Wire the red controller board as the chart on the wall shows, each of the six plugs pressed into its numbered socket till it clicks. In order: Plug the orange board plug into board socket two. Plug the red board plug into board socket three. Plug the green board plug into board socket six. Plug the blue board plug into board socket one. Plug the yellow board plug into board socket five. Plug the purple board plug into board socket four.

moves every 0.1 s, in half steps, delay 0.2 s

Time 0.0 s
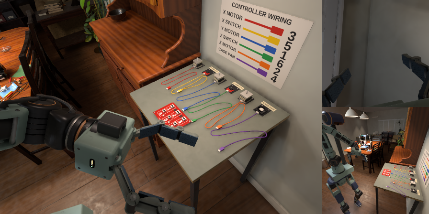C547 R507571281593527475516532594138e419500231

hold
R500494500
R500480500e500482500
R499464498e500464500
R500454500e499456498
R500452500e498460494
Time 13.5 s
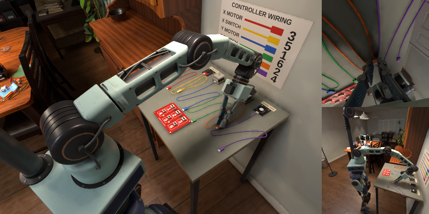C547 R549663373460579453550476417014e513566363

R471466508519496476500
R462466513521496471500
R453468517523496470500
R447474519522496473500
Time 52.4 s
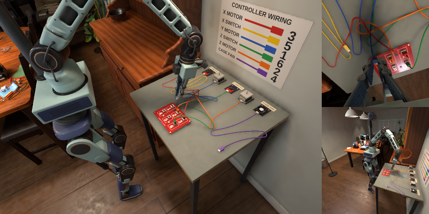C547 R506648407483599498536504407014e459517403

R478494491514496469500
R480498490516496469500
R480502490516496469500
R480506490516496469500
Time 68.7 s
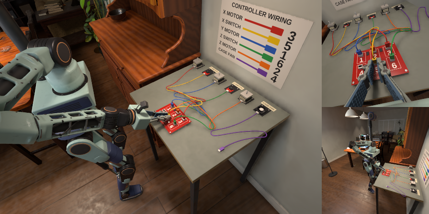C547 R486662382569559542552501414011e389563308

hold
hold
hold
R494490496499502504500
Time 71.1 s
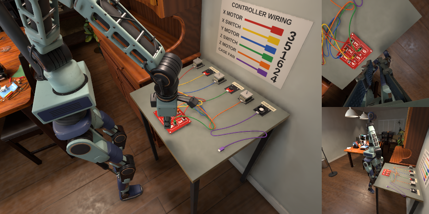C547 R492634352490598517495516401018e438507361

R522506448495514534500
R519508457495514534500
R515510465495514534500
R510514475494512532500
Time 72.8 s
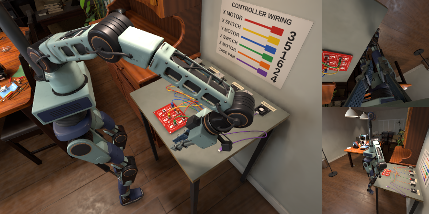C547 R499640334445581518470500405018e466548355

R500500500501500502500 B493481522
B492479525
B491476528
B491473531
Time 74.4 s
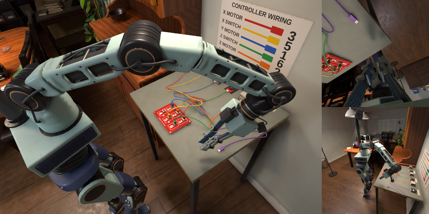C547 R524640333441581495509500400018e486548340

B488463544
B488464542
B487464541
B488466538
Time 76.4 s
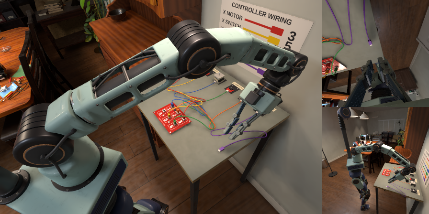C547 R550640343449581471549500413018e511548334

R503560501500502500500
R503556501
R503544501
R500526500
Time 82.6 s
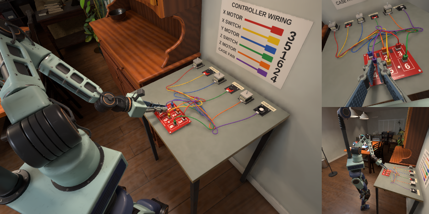C547 R482657396569560539549500413011e378547374

R482506509502500499500
R494506502
R500506500
R500506500
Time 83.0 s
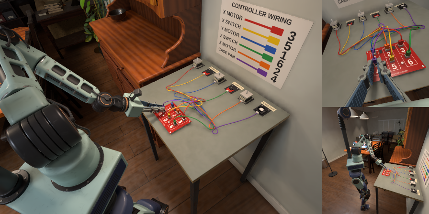C547 R479658398570560539549500413011e374548372

R500506500
R500506500
hold
hold
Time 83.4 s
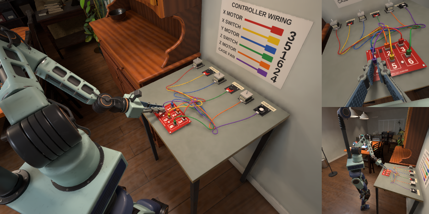C547 R479659398570560540549501413011e374549372

R500508500
R500510500
R500512500
R501516502
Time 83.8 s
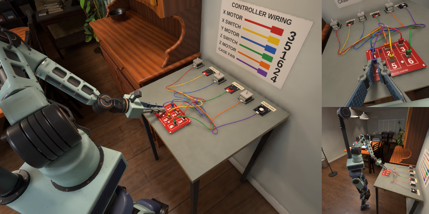C547 R479659398570559540549501413011e373550372

R501518502
R501520502
R501516502
hold
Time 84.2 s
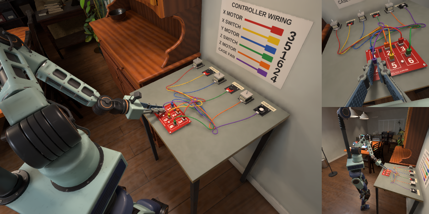C547 R479660398570559540549501413011e373552373

hold
R501504502
R501500502497500503510
R501498502499500503507
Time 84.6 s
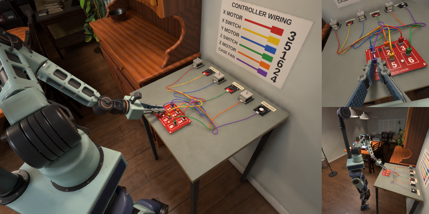C547 R479660398570559540549501413011e373552373

hold
hold
hold
hold
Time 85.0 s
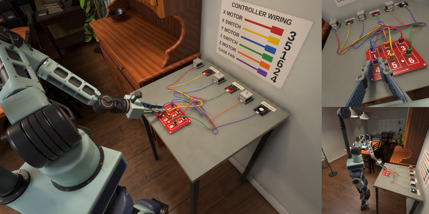C547 R479660398569560540549501413018e374551373

R488486491498500501500
R476470485496500506500
R473456489492500513500
R479448495487500522500
R494436500484500527500
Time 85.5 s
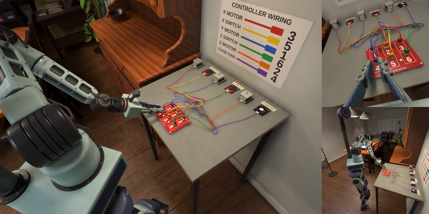C547 R476657396568562539549501413018e374545370

R508428506484500531540
R526426514482500532540
R542432523482500528540
R546446526487500522540
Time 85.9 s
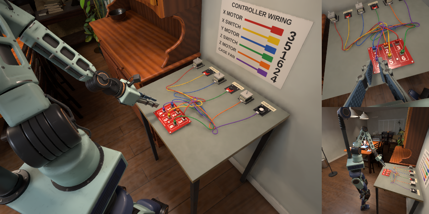C547 R475643396555578531549500413018e393513361

R540462524493500515533
R524480515496500508500
hold
hold
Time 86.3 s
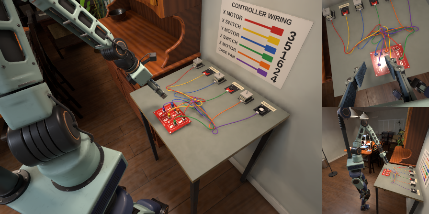C547 R484630401540589523549500413065e416498351

hold
hold
hold
hold
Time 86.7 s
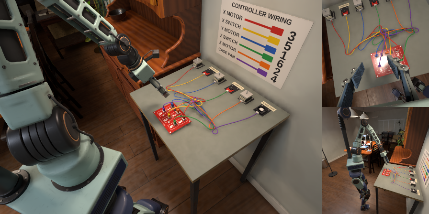C547 R485630401540589522549500413070e418497351

hold
hold
hold
hold
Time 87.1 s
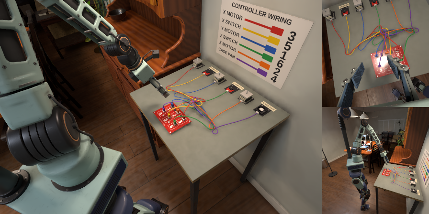C547 R485630401540589522549500413070e418497351

hold
hold
hold
hold
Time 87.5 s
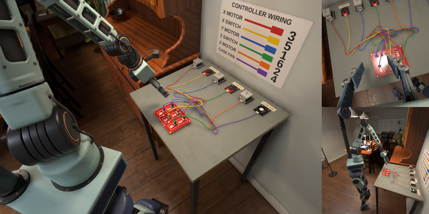C547 R485630401540589522549500413070e418497351

done
